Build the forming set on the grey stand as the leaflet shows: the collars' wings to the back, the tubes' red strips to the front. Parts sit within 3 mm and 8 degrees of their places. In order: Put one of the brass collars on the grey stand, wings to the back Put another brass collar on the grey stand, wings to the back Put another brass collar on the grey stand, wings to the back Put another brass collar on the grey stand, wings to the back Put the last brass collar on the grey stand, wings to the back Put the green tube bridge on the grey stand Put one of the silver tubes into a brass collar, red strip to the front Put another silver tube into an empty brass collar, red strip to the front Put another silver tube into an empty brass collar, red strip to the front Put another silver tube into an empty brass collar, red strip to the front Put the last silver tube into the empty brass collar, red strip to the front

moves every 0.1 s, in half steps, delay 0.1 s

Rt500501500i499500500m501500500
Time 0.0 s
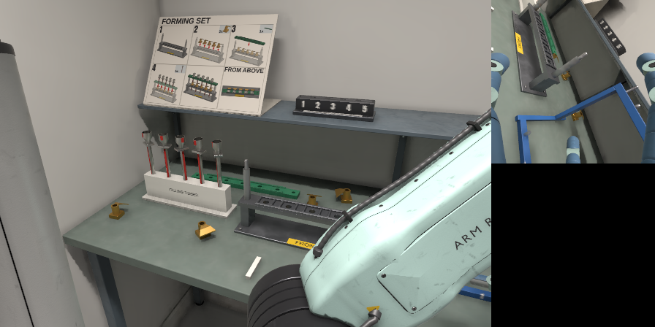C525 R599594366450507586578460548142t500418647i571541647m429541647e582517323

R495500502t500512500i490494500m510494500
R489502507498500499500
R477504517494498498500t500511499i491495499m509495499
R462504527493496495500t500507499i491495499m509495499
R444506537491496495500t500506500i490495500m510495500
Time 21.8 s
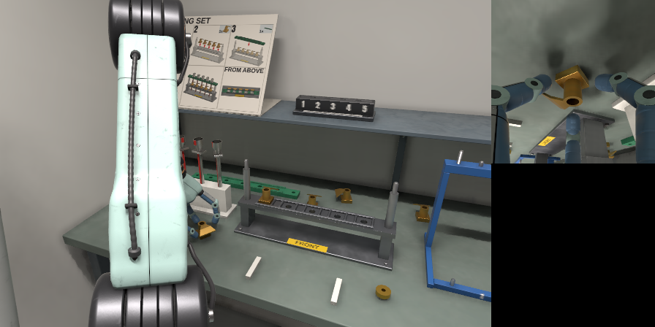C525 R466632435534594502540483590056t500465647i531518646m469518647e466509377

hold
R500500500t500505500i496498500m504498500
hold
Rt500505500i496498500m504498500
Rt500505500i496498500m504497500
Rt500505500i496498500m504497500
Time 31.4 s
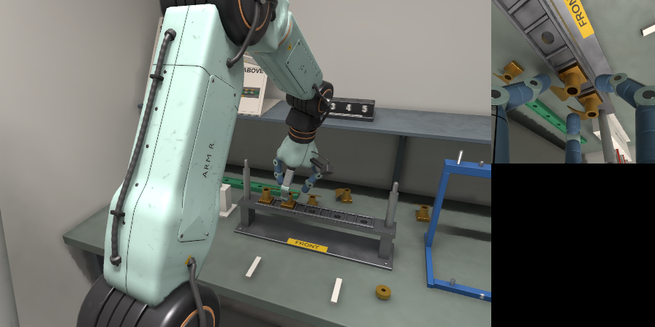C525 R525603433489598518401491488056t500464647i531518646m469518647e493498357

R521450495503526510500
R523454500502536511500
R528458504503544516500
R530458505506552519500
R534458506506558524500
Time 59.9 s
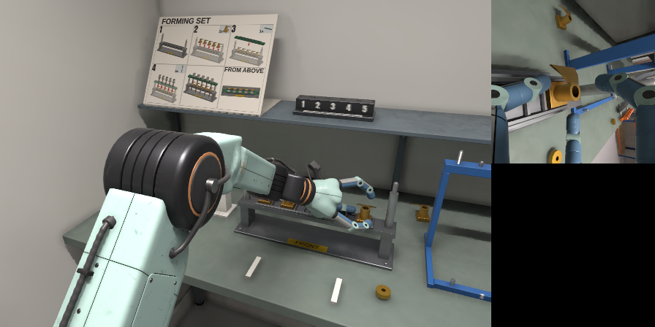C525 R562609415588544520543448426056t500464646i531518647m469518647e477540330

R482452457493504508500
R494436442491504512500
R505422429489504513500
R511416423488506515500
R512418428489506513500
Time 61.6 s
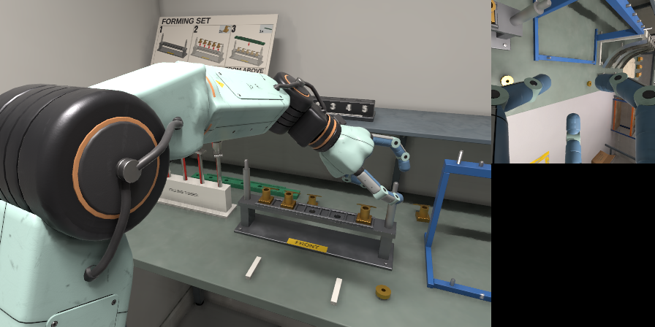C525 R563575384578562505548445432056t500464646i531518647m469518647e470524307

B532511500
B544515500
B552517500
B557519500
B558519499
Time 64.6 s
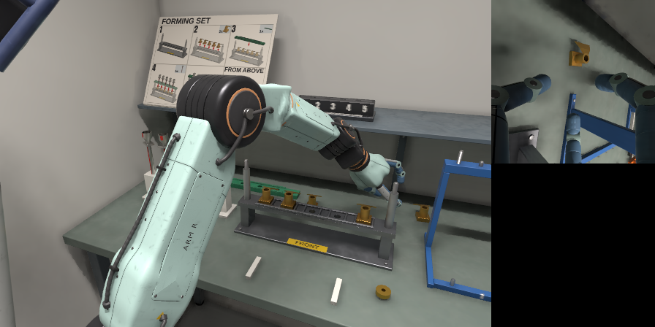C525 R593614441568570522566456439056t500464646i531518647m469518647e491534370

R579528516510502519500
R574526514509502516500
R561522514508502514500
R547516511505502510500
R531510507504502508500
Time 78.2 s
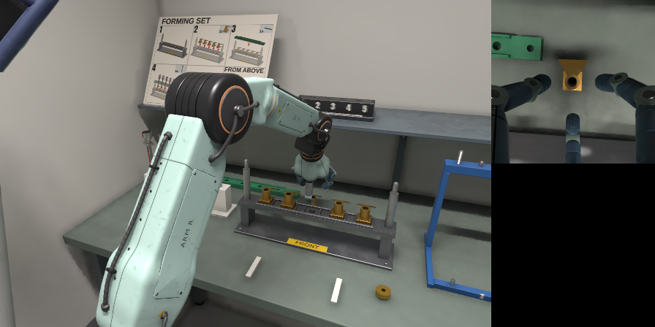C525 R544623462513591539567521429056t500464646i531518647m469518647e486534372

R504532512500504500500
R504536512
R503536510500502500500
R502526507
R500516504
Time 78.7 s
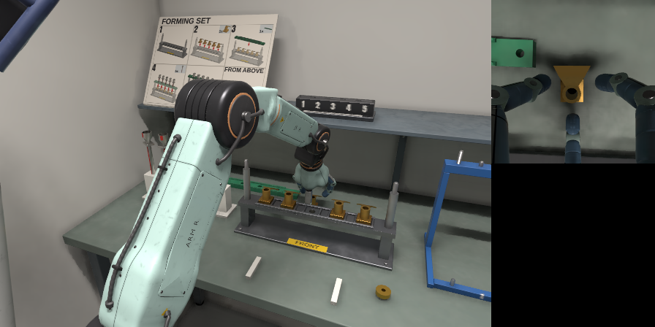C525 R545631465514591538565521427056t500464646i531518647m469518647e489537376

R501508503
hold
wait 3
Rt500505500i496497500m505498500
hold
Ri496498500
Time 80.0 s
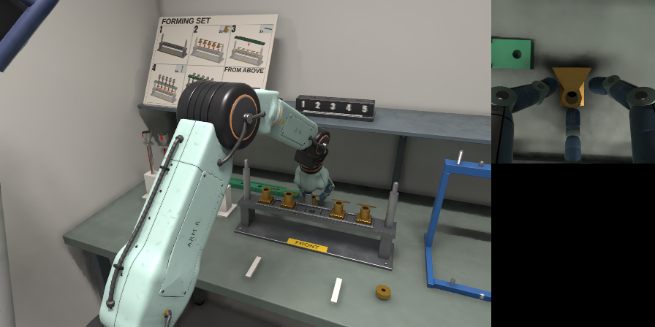C525 R545632465514591538565521427039t500473646i524514647m477513647e489538377

Rt500504500i496498500m505498500
Rt500504500i496498500m504497500
Rt500504500i496497500m504497500
Rt500504500i496497500m504497500
Rt500504500i496497500m505497500
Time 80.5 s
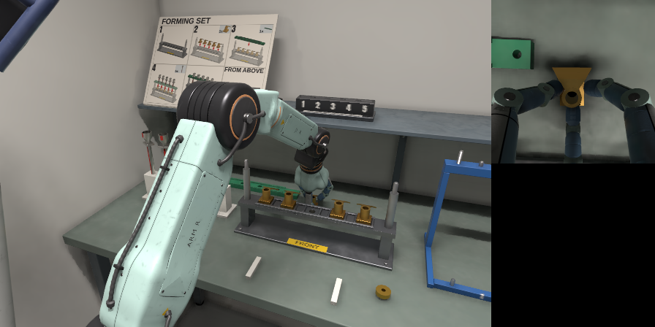C525 R545632465514591538565521427024t500479646i518510647m483510647e489538377

Rt500504500i495498500m501500500
Rt500502500i495498500
Rt500499500i495498500
Rt500503499i497498498m505497498
Rt500507497i493496496m509494496
Ri495496496
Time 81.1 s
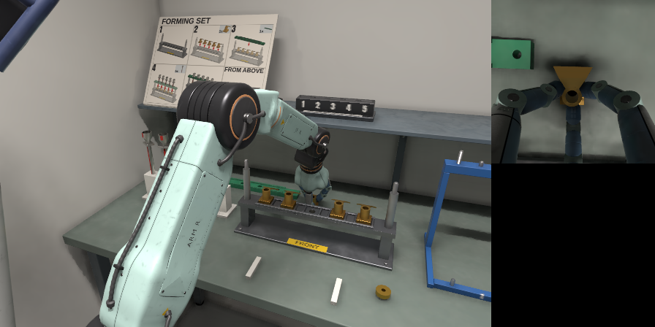C525 R545632465514591538565521427020t500481647i514508647m485509647e489538377

Rt500508497i493495496m508494496
R499492497
R498482495i493494496m508494496
R497468486499498497500
R494456476500496496500
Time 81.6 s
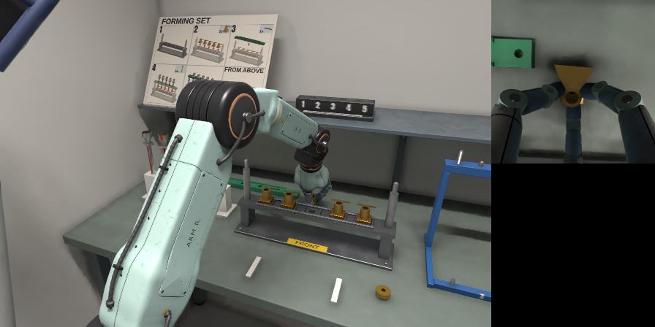C525 R545631465514591538565521427016t500482647i513508646m487508646e489537376

R488444457501494492500t500509496i492493495m508494496
R486438439502492490500t500510495i491492494m509493495
R483430425503496492500t500511495m510493494
R482428417i491491494
R484434417499506502500t500510495
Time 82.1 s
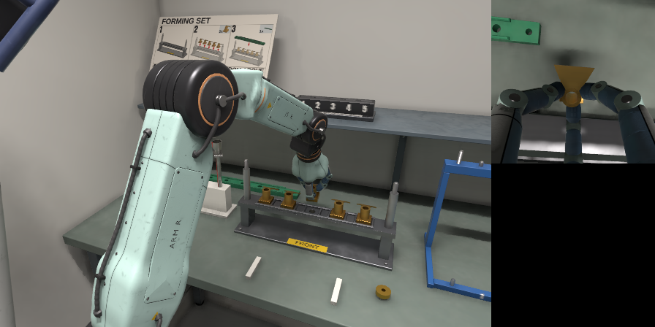C525 R542616452518590540570517431016t500482646i513508646m487508646e480527363

R486442422497510508500m509493495
R486458433497510508500
R487472442497510508500
R492492459
R497508473497504503500
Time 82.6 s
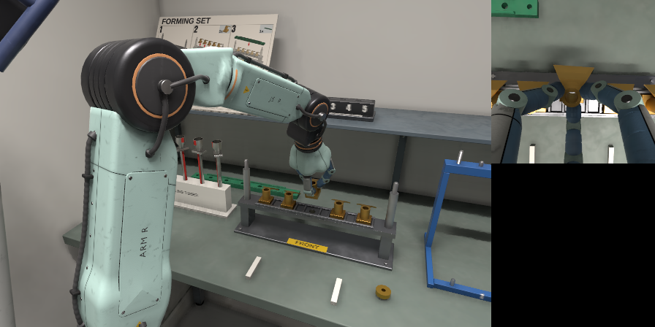C525 R538602431517591539563520425016t500482646i513507646m488508646e467519347

R499516487
R500516496
R498510499i492491494m508492495
hold
hold
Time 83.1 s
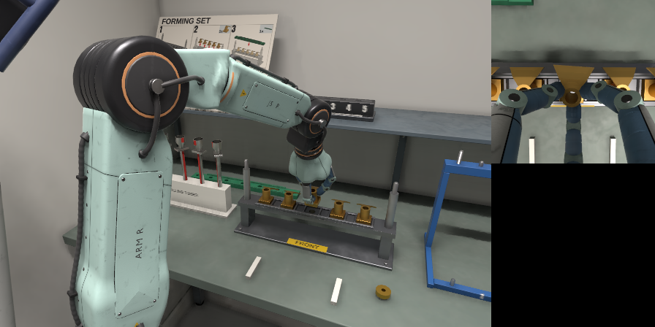C525 R538605428517591537562520424016t500482646i513507646m488508646e467519347

hold
R502500501499500502500
R502500501497498503500
R503502499494496504500
R503502499492496504500
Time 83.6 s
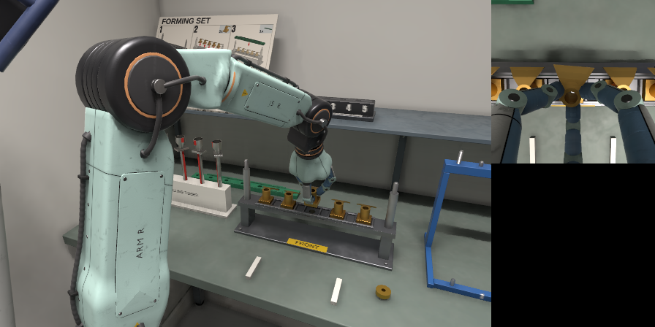C525 R538605428515592536562519424016t500482646i513507646m487507646e468520348

R504504500492496505500
R502506501491494507500
R504510501491494507500i493491495m507493496
R504514501492494505500
R503516499494496504500
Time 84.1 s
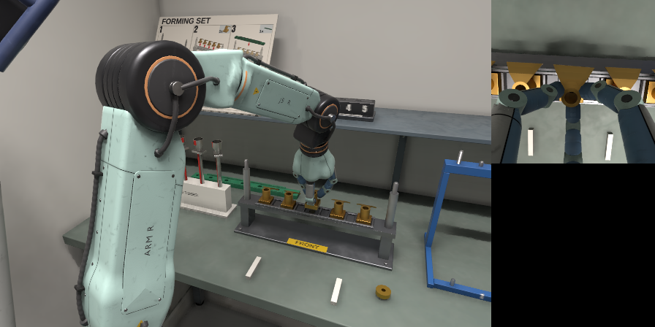C525 R538607428509595529565517426016t500482646i513507646m487507646e472521352

R500516500
R500514500
R500508500
hold
R500502500
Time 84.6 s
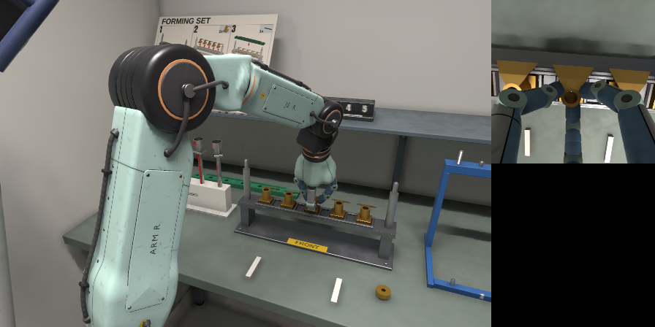C525 R539611428506596527566516427016t500482646i513506646m488507646e474522354

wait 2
Rt500506498i496495498m503496498
Rt500501500i499500500m501500500
Rt500498500i502501500m498501500
Rt500496500i504502500m496502500
Rt500490499i510506500m488506500
R500502500t500487499i513508500m485508500
Rt500492500i510506501m489506501
hold
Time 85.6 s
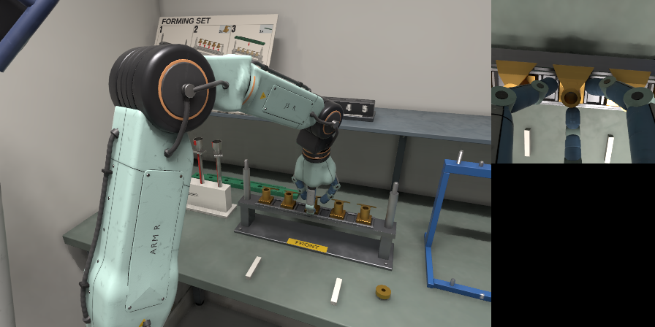C525 R539611428506596527566516427044t500468646i525514646m474514646e475522354

Rm499501500
Ri500501500
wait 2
R498490499t500495500i505503500m495503500
R499478497
R498462495t500496500i504502500
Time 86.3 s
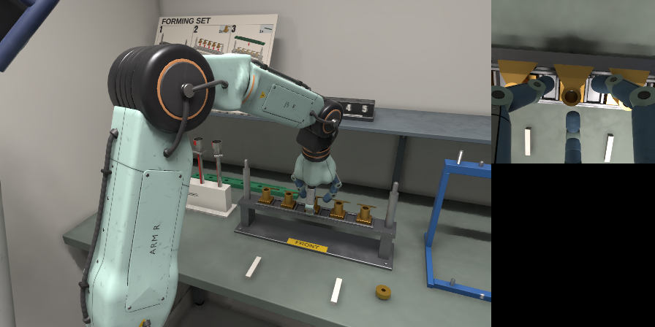C525 R538609428506596527566516427053t500465647i530517647m470517646e474522353

R498452493500498500500
R494452500499494497500
R491458512500490494500
R484472531503482491500
R480486548505472487500
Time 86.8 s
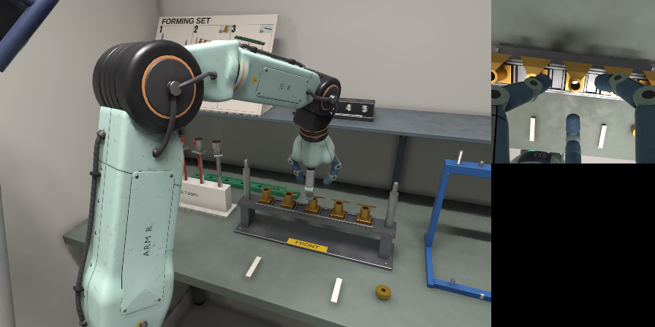C525 R537598429508596528571514431056t500464647i531518647m469518646e471521351

R475500568504464482500
R470512583504458478500
R463526595506452472500
R460538598507450470500
R457554595507452470500
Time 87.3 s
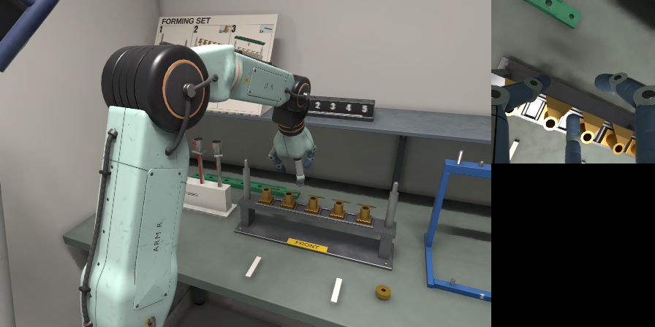C525 R528603453516592537594497467056t500464647i531518647m468518646e473523357

R456564590505456474500
R458564591504464478500
R464560593504472482500
R471552590503478486500
R477540581502482490500
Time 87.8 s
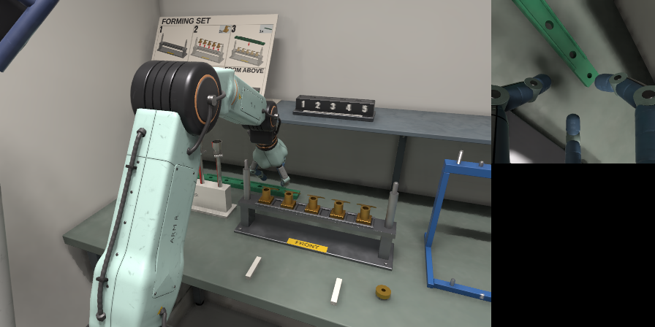C525 R518617475520587544598480496056t500464647i531518647m468518646e476529370

R481532568503486492500
R487524553502490494500
R494516534501494496500
R495510519
R497504509
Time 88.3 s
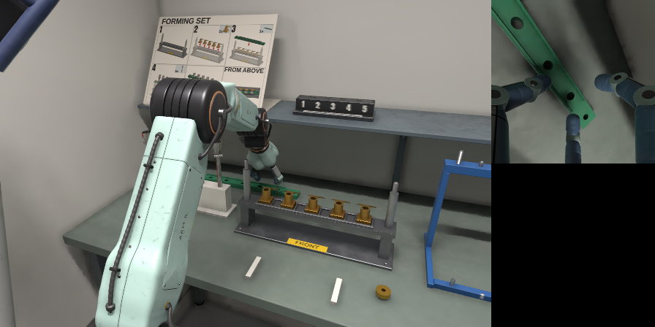C525 R514624490520586547596474506056t500464647i531518647m468518646e477538382

hold
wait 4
R501500498
hold
hold
hold
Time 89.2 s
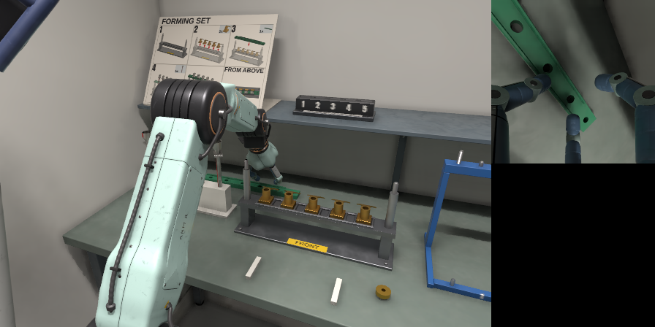C525 R514624490520586547597474506056t500464647i531518647m468518646e477538383

R502502505500498500500
R503504510
R504512512
R505518515
R505524515
R504526512
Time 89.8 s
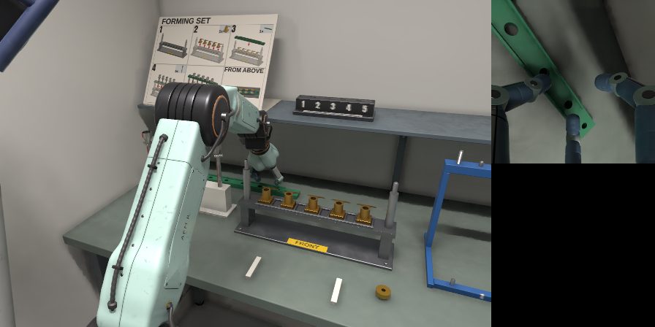C525 R514627493520586547596474506056t500464647i531518647m468518646e478540385

R504518508
R502512505
hold
R500502500
hold
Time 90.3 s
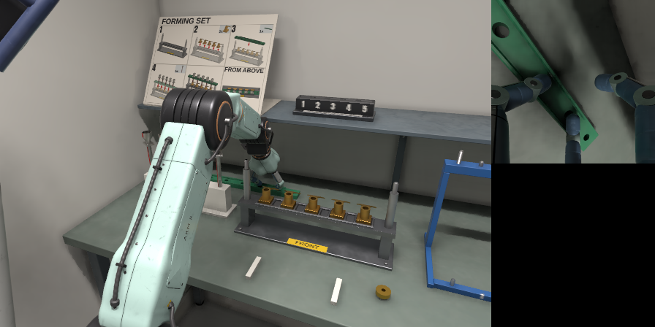C525 R515631495520586547596474506056t500464647i531518647m468518646e479543388

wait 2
R500502500
R500506500
R500510500
R500510500501502498500
R500508500
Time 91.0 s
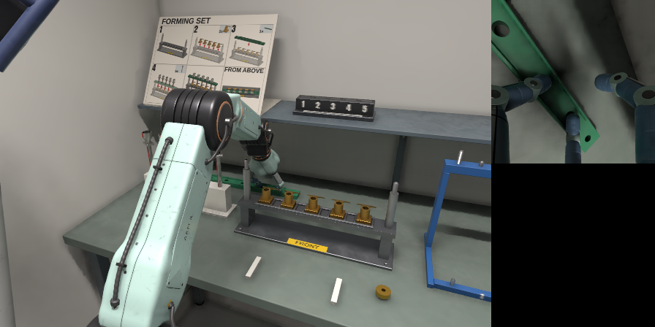C525 R515632495520586547596474506056t500464647i531518647m468518646e479543388

R500508500
R500500500
Rm499499501
hold
hold
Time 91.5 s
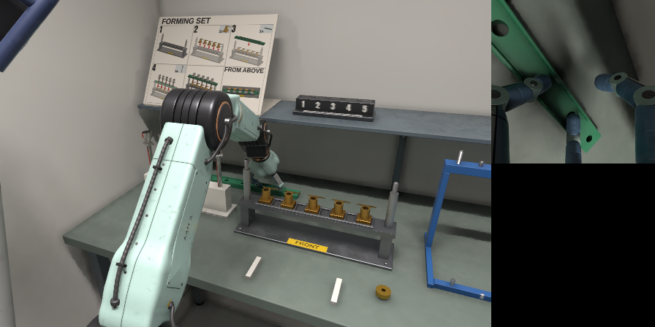C525 R515633495521586547596473506056t500464647i531518647m469518646e479543388

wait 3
R503502497
R505502491497500501500
R508502484495500502500
R512502474494498504500m498500501
R517502466492498505500
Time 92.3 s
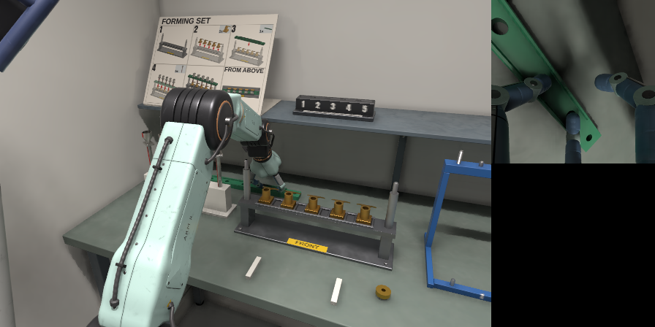C525 R516633492520587546597475506055t500464647i531518647m470517646e479543388

R522502459488500504500
R524504453487500506500
R526504448487500506500m497501500
R526504446485500505500
R526504448485500505500
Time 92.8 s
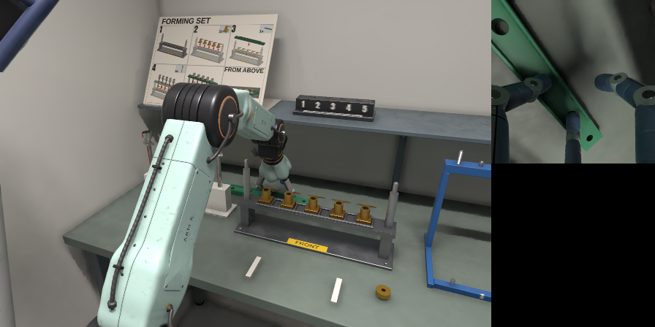C525 R522633479515592536598480509055t500464647i531518647m470517647e482540384

R526504448485500507500
R526504446485500507500m497502501
R522504453487500506500
R520504458490500505500
R515498471492500504500
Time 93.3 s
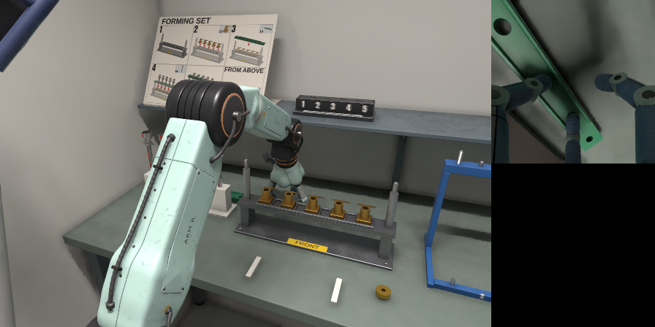C525 R529634466510596524598487511055t500465647i531518647m469518647e484538380

R509494482495500502500
R505490493m498501500
R501490498
R500494500m501499500
R500498500
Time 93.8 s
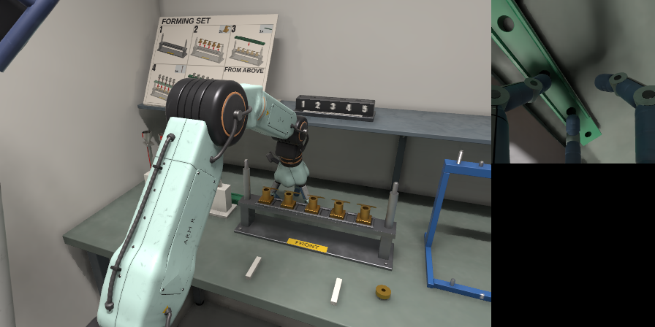C525 R530632462509597521599488511058t500464647i531518647m467519647e485537378

Rm502499500
hold
R500498500t500495500i504503500m497502500
R500492500
R500482500498500499500
R495472502498496499500i502501500
R490468505499488497500
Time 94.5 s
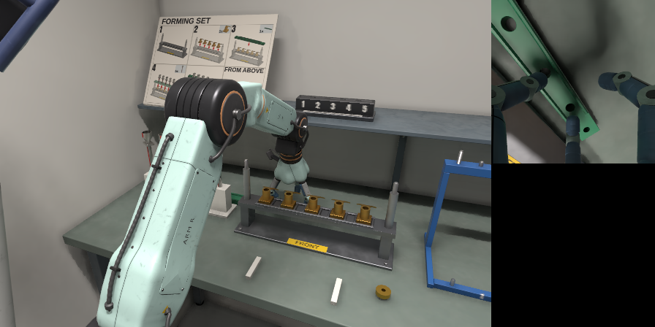C525 R530629462509597520599488512064t500459647i535520647m465520647e484537378

R484476509495478496500
R476486513493468495500
R468494516489456494500
R460498517488448493500
R453502523488440493500
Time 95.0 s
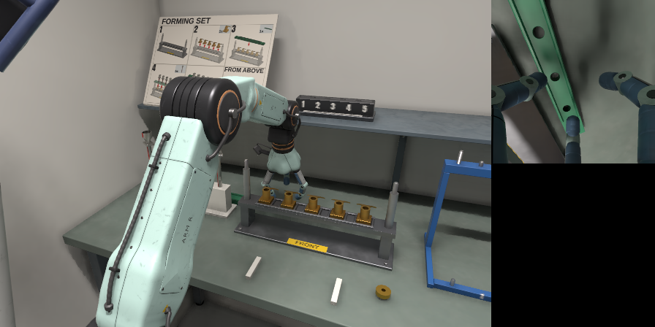C525 R524624465508598517590486541065t500459647i535520647m465520647e483537379

R452504525487434495500
R456508522486438497500
R460510517488446498500
R468512512489456500500
R474512507491466501500
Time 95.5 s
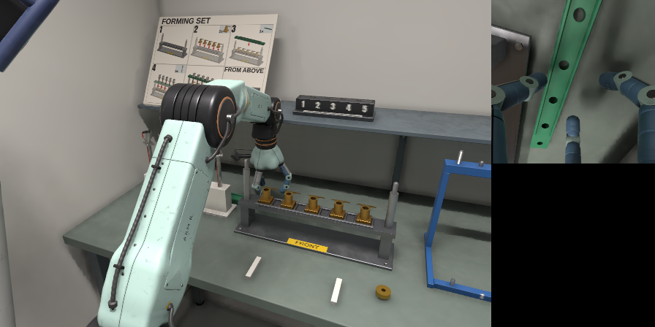C525 R512626470504600509554490584065t500459647i535520647m465520647e480540385

R482510504493476502500
R489506502496486500500
R496504500497494501500
hold
hold
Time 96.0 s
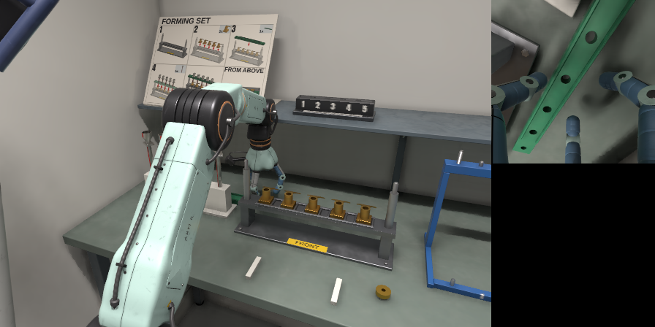C525 R508628471502600504540495592065t500459647i535520647m465520647e480543388

hold
R502504501
R502508501
R502518501
R500526500
R500530500
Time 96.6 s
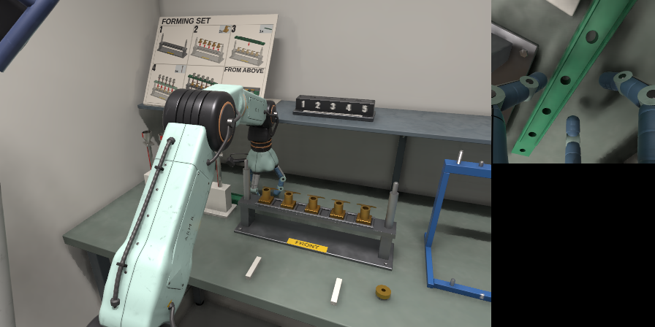C525 R509630471502600504540495591065t500459647i535520647m465520647e480544388

R500528500
R502522501503500499500
R500512500
R500506500
hold
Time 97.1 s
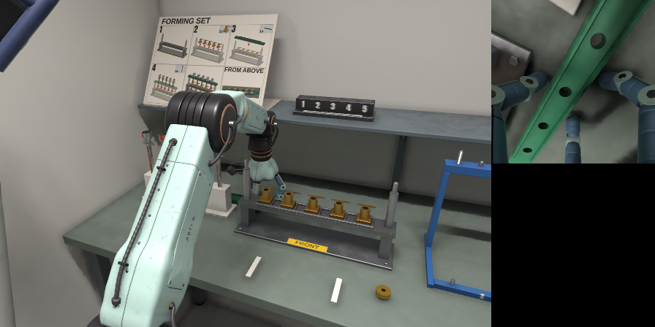C525 R509636471502600505540494591065t500459647i535520647m465520647e481545389

R500500500
hold
Rt500506500i495497500m506497500
Rt500512500i489494500m511494500
Rt500512500i489494500m511494500
Rt500506500i489494500m512493499
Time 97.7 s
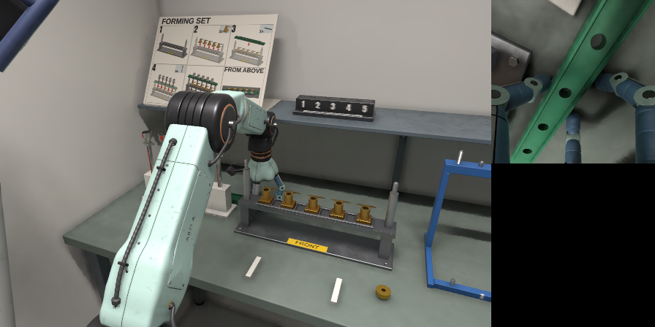C525 R509637471502600505540494591051t500466647i529517647m471517647e481545389

Rt500502499i499499499m502498499
Rt500506498i497496498m504495498
Rt500510496i494494496m506493496
Rt500512496i492492496m508492495
Ri493493497m508492496
Rt500510497i495493498m506492497
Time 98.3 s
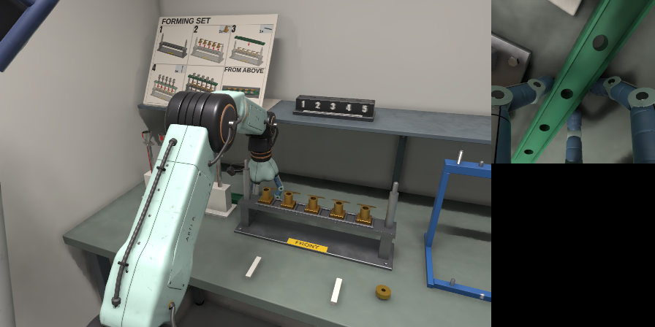C525 R509637471502600505540494591042t500468647i523515645m478515646e481545389

hold
hold
Ri496492498m504491498
hold
R499498502
hold
Rt500511497i498492498m503491498
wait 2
R500494500
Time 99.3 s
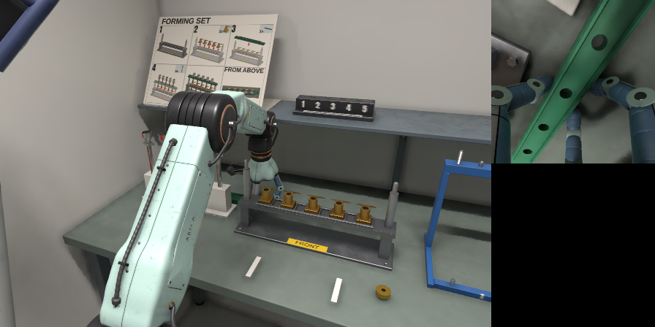C525 R508637471502600505540494591041t500467647i523514646m478514646e481545389

R501488498i498493498m502491497
R503480499
R507474498504500500500
R515470495510500497500i493496497m508495497
R524466494513502494500
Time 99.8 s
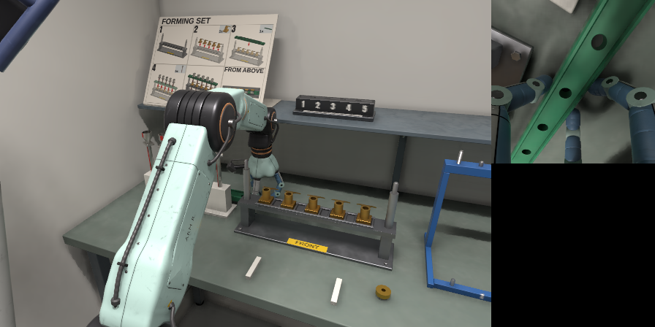C525 R509633471503600507540493591042t500466647i523513646m478513646e481543388

R534458493515500493500
R543450492513500494500i496494498m506494497
R546444485508500495500
R544442478506500496500m504493497
R541440464
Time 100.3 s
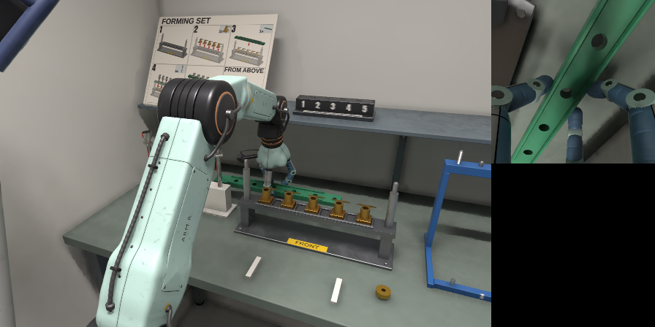C525 R519621469508598518540480590039t500467647i520514645m481514645e481537380

R537438452500498500500i498493498m503492498
R535438447497498501500
R535438445493500502500
R535438447490500503500
R533436450490500503500m502492498
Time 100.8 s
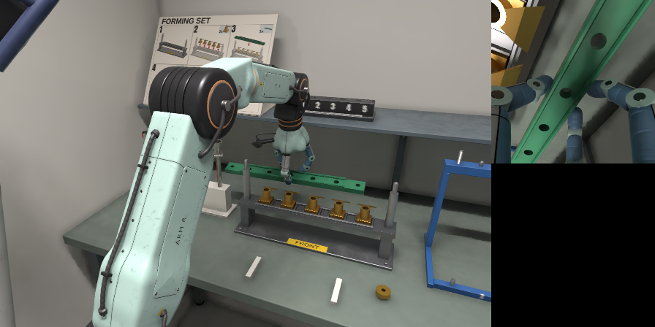C525 R531603456507598517539482590038t500467647i520514645m481514645e481531370

R535438451490500505500
R532442452488500504500
R529450457490500503500
R523458461492500504500
R519466466492500504500i499494499m501492498
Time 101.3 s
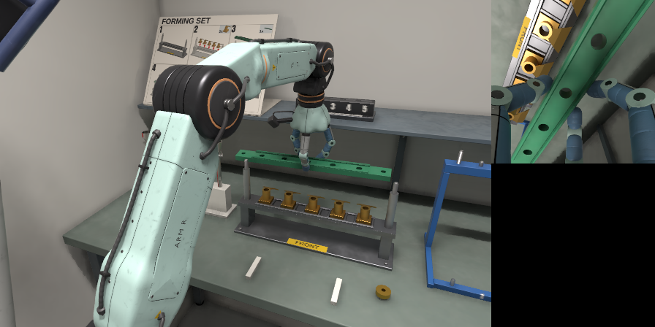C525 R539588443504600509539490591038t500466647i520513645m481514645e484530368

R514476473493500502500
R508486484
R504490489
hold
hold
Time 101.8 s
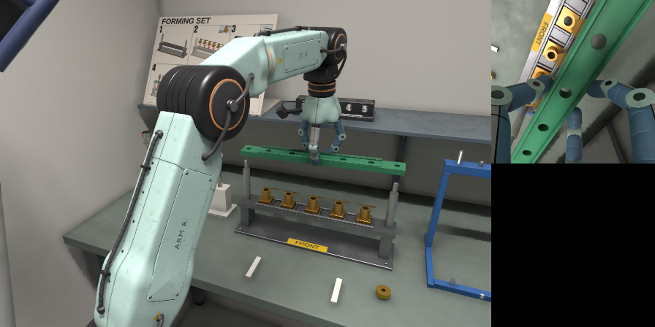C525 R542583438502600505539494592039t500466647i520514645m480513645e485530367

Rt500512496i500493498m500492498
hold
hold
R498498495497500501500
R497500490
R495500485497500503500
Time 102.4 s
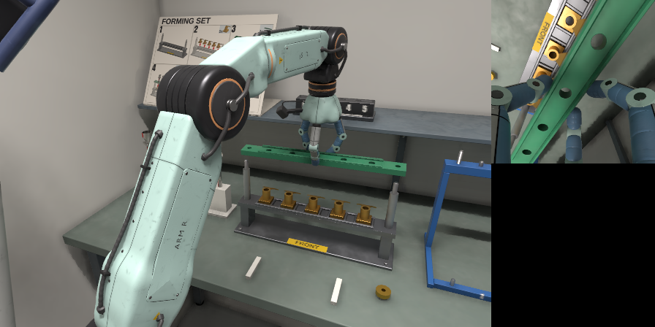C525 R542583437502600505539495592039t500466647i520513644m480513645e485530367

R493500478496500505500i501493499m500493499
R492504476496500505500
R493508478496500505500
R496508488
R500506496
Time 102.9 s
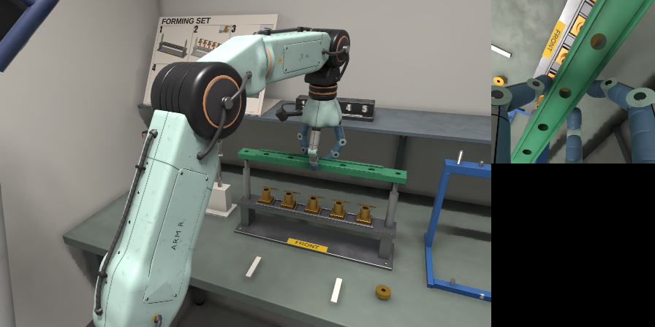C525 R540585432499600502540499592039t500466647i520513644m480513645e484529365

R498502499
hold
R500498500
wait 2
R500500500
R500504500
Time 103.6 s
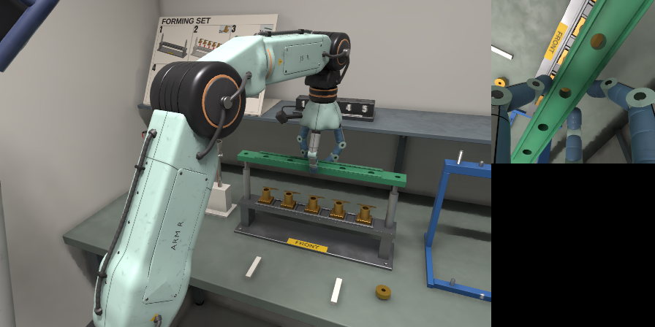C525 R540586431498600501540500592039t500466647i520513644m480513645e484529365

R500506500
R500508500
R501510498
R501510498
R500508500501500498500
